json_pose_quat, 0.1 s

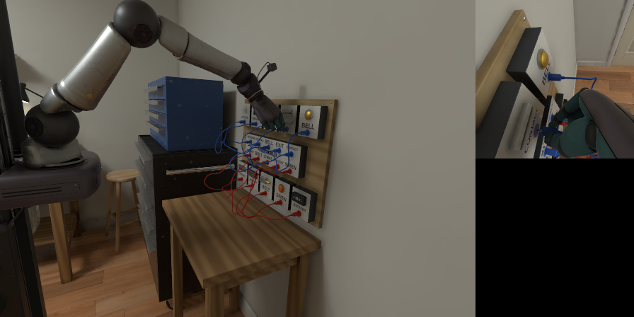R 739 -99 379, 67 24 -70, -6 -92 -38, 0, tips 15 38 125, 16 59 126, 6 45 63, -10 43 56, -22 42 51. Base. Camera 200 -785 456, 46 86 -23, 89 -46 4
{"arm": {"position": [0.739, -0.099, 0.379], "rotation": [0.168, -0.916, 0.096, -0.350], "gripper": 0.000, "thumb": [0.015, 0.038, 0.125], "index": [0.016, 0.059, 0.126], "middle": [0.006, 0.045, 0.063], "ring": [-0.010, 0.043, 0.056], "little": [-0.022, 0.042, 0.051]}, "base": [0.000, 0.000, 0.000]}

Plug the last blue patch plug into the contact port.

{"arm": {"position": [0.744, -0.096, 0.380], "rotation": [0.169, -0.916, 0.096, -0.351], "thumb": [0.020, 0.065, 0.113], "index": [0.021, 0.031, 0.113], "little": [-0.021, 0.042, 0.051]}}
